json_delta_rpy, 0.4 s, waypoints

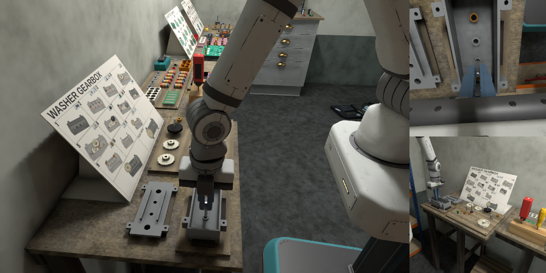R 488 195 59, 0 0 -100, -100 -8 0, 6. Base. Camera 429 581 517, 13 -81 -57, -99 -17 1

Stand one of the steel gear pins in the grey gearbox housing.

{"arm": {"position": {"x": 0.2, "y": 0.0, "z": -14.3}, "grip": 0.00}, "base": {"forward": 0.2, "left": 0.0, "turn_left": 0.0}}
